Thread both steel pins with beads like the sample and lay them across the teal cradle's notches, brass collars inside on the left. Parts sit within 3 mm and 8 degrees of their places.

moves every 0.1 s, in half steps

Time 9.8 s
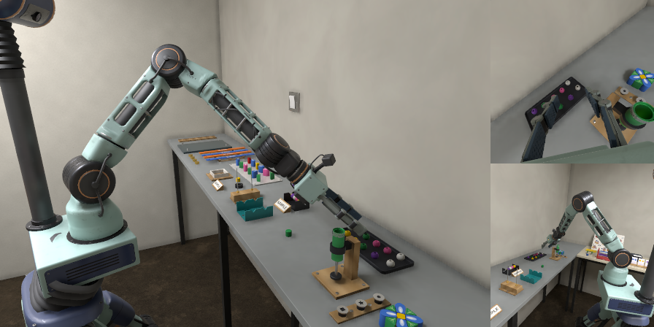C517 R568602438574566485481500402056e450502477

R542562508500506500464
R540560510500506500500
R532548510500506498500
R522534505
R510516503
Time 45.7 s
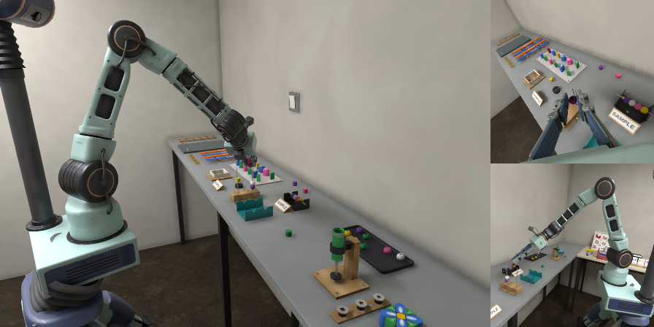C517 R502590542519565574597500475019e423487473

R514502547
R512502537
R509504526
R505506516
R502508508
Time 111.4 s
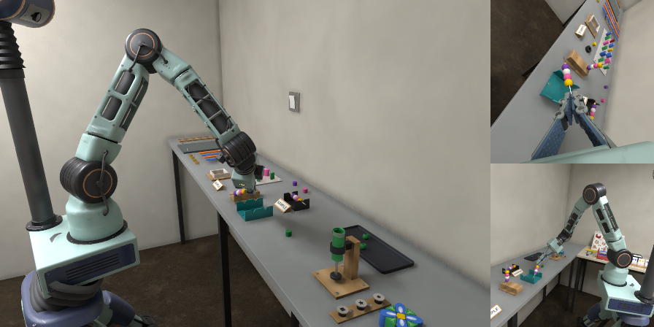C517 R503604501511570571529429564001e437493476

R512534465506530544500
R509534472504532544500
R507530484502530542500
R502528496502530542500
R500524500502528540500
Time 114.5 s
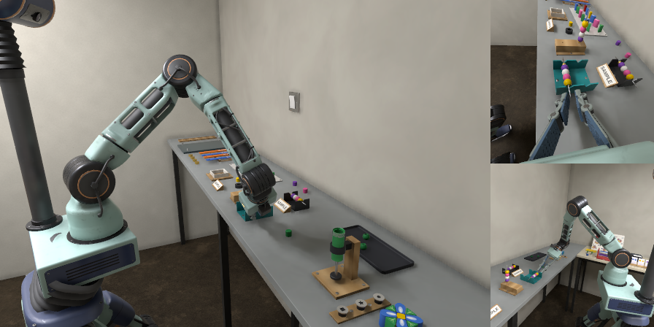C517 R506619493501569573588466532016e456508479

R498448504499486478500e458464498
R489450525498474460500
R484454535495464444500
R484454541493458436500
R484458543491458437500
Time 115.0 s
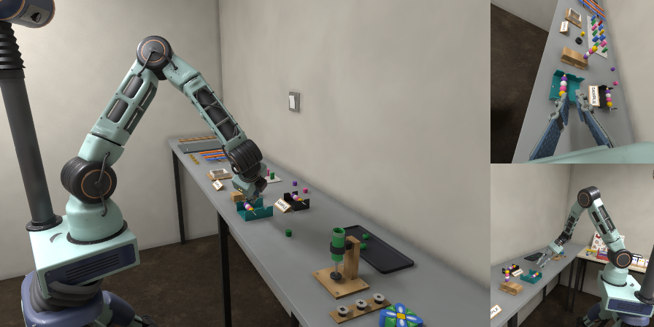C517 R504606499510570571556437554016e439496477

R484462547487458437500
R483466551485458437500e427462482
R485472555485458437500
R487480557483460439504
R487484559479458439500
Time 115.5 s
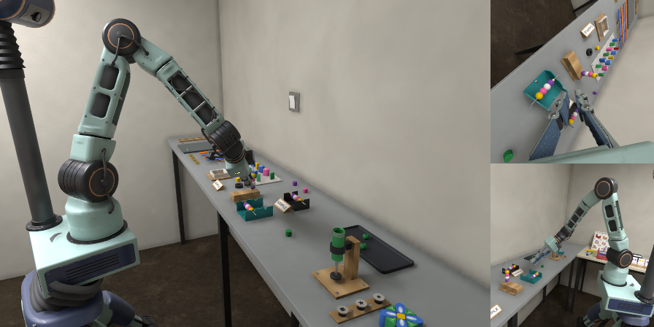C517 R500597514525570567490433574018e421486472

R487488561477458441505
R489492562477460443500
R489496562475460443500
R489498562471458440500
R491500560473462445504e475504527
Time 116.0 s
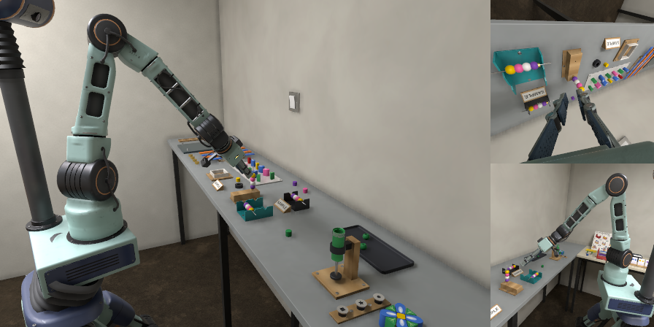C517 R496596531538570561433475570023e412483470

R491502552478470459500
R492502542485480473500
R497500522493492488500
R498500506498498496500
R500500500
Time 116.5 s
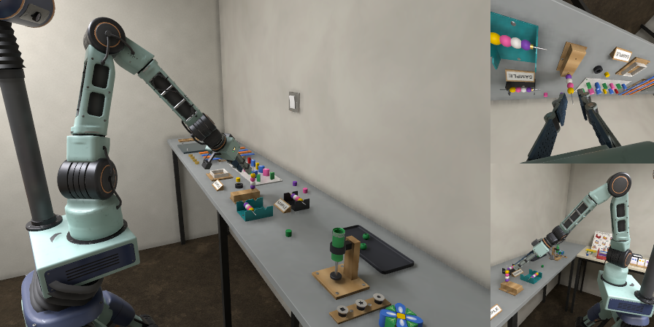C517 R495596539543568559420500560027e408484476

hold
R502500502500500500496
R513502513
R525504525500500500492
R530506534
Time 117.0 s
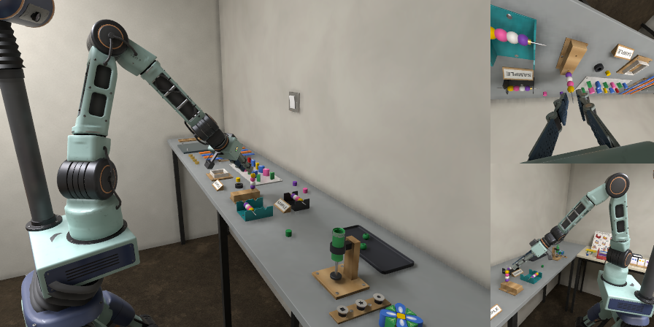C517 R498597542543568559420500560019e409486480

R530504532
R527502527500500500497
R521502523
R515500517
R509500513
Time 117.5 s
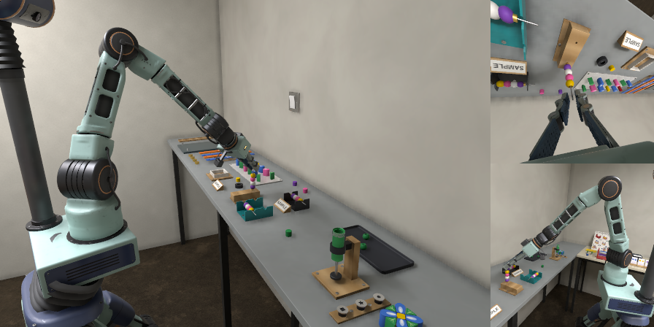C517 R504597549543569559420500559016e413490487

R506498506
hold
hold
R500500500500500500484
R500500500
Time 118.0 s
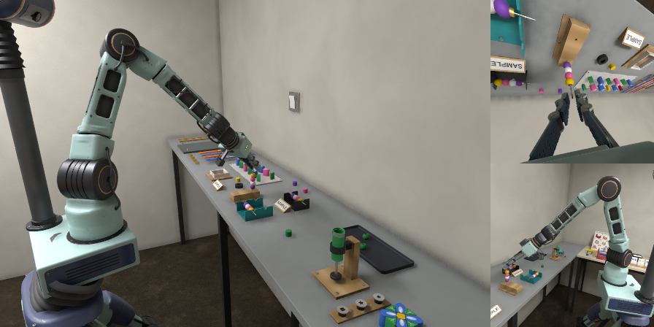C517 R505597550543568559420500560014e413490487

hold
hold
hold
hold
hold
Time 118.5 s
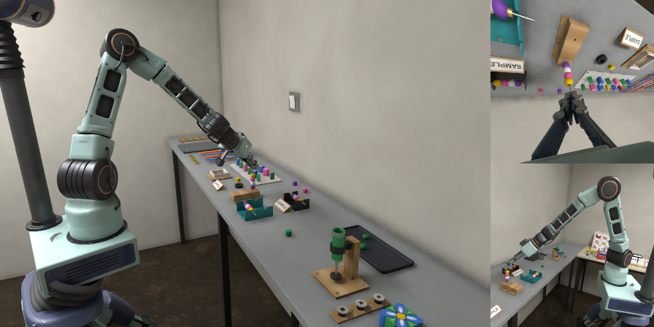C517 R505597550543568559420499559001e413490487

R502490498
R504478498
R504466498
R504462498
R504460498
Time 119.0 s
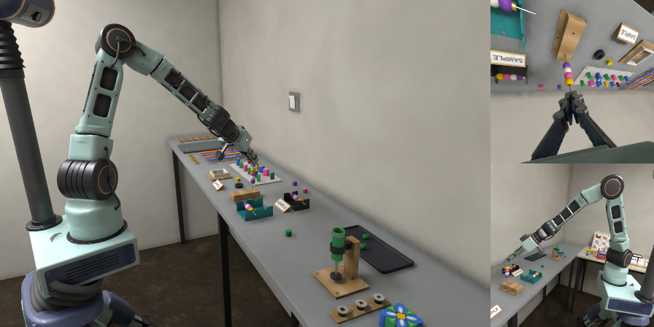C517 R506590550543568559420499560001e412488482

R504464500
R500478502
hold
hold
hold
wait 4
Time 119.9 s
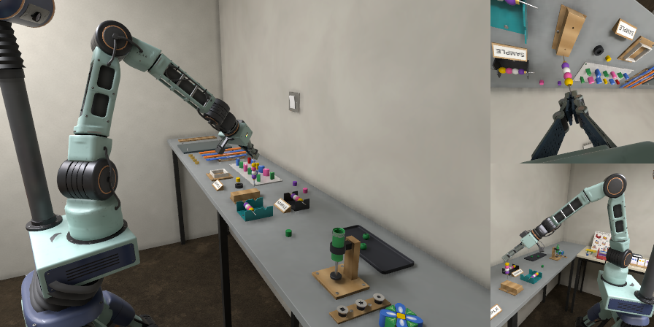C517 R506586550543568559420500560001e411486479

R500490498504504506500
R500482492507508512500
R503484478511516521500
R508492468514522531500
R508500458520526537500
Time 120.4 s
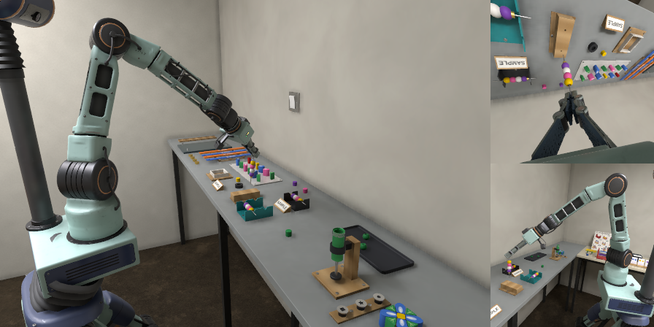C517 R506583546540569560428483568001e412485476

R511508448522530541500
R511520440520530543500
R511530436518530545500
R513538435518532545500
R514544431516532545500
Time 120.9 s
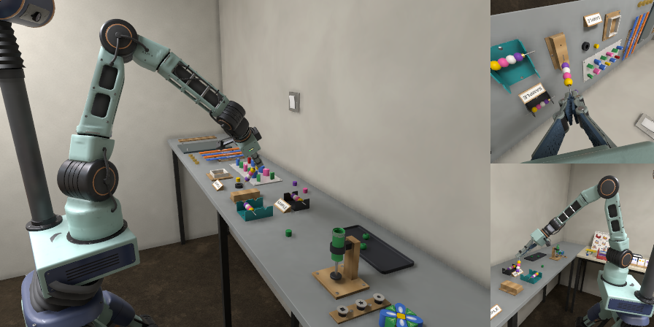C517 R509589530529571564466445576001e419486476

R514544433514532543500e545524522
R516540431514532543500
R514538433512532545500
R513538435512532547500
R513540443510532545500
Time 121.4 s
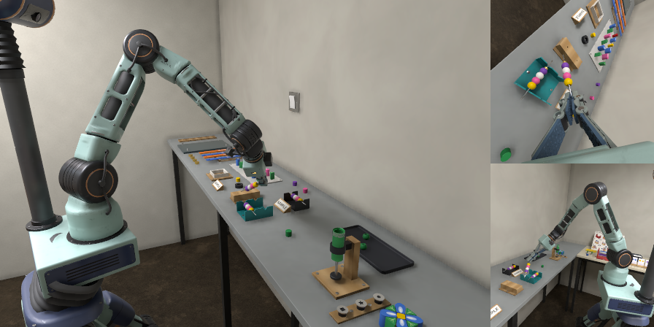C517 R513600511519572567516431570001e434493479

R511538448510532545500
R508538452508532544500
R508538460508532544500
R505534478506532546500
R504530492504532544500
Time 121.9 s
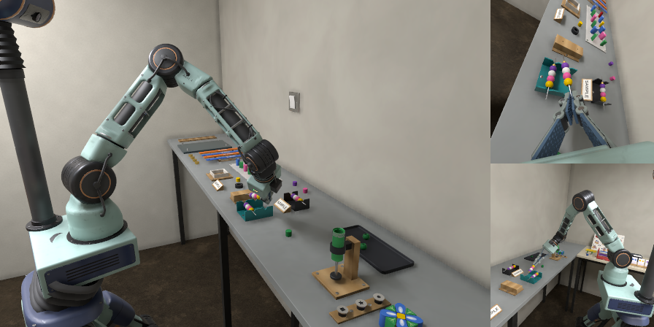C517 R515611500509572569564443552001e448503480

R502526498502530542500e529530514
R500522500502526538500e525528511
R500516502503520526500e518520507
R500510500501512516500
R500504498500506508500
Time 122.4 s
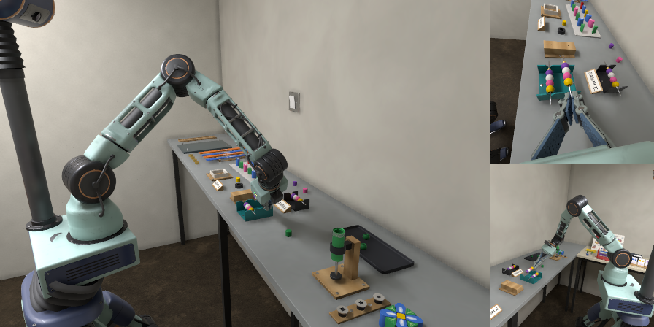C517 R515616500502572569587465535001e454509482

hold
hold
hold
hold
R502514502502502502500
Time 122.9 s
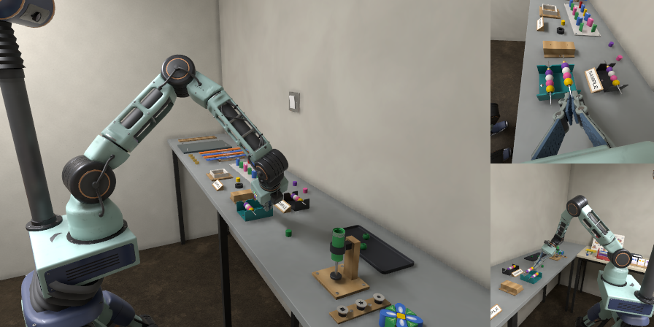C517 R515616500502572569587466534001e454509482

R502528502
R502528500
R500518500
R500514500
R500514500
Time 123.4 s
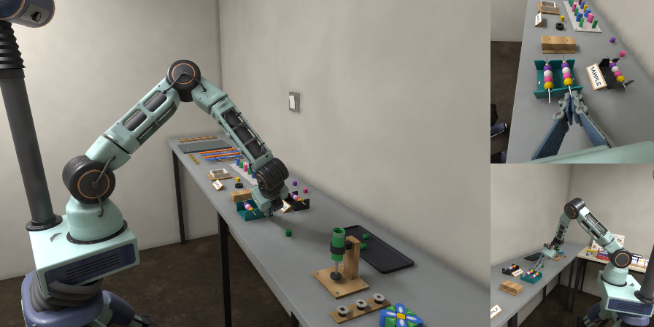C517 R516622500502572570588466533001e458513483

R500510500
hold
hold
R500500500500500500510
hold
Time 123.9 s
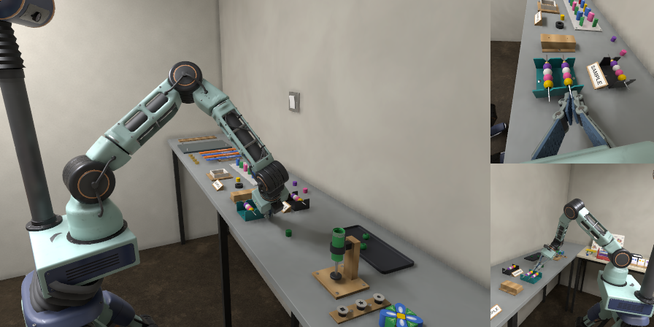C517 R516623500501571570588466533006e459513483

hold
hold
hold
hold
hold
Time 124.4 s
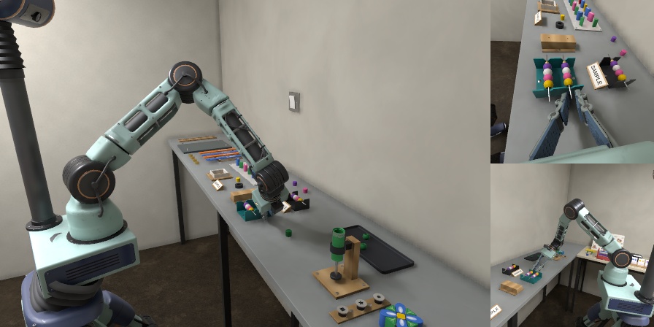C517 R516623500502571570588466533016e458513483

hold
R503486490
R507468478500500500508
R512448469
R514438467500500500522
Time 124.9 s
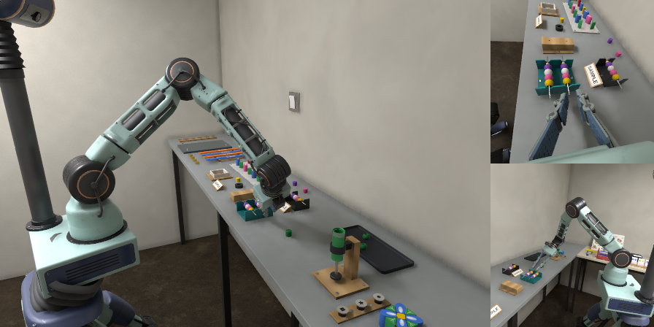C517 R517617496502571570588466533024e457510480

R514434467e485478483
R509440472500500502515
R507454480
R507468486
R504486494
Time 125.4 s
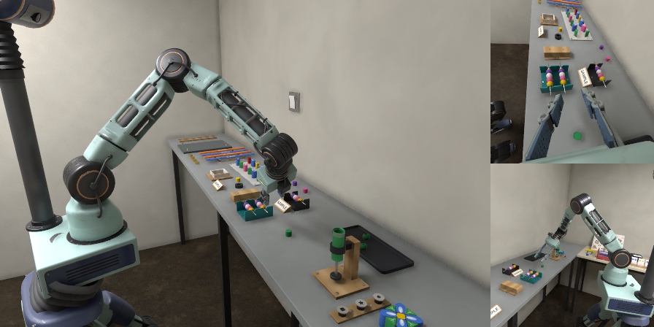C517 R520603489501572570588466533045e454505476

R500496500
hold
hold
hold
hold
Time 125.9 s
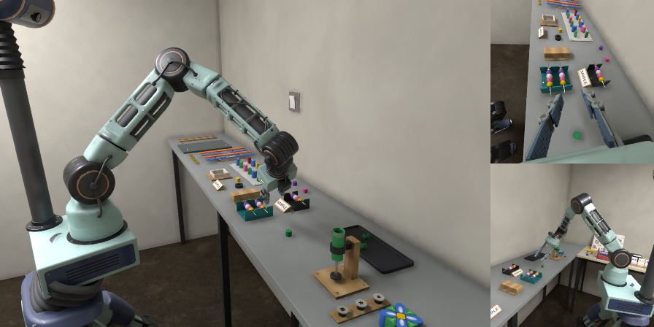C517 R520602489501571570588466533045e453505476

hold
hold
hold
hold
hold
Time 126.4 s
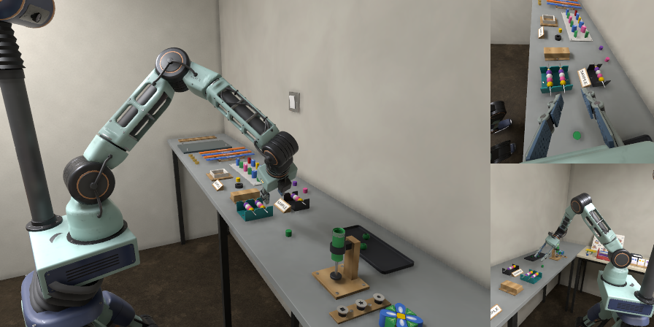C517 R520602489501571570588466532045e454505476

done
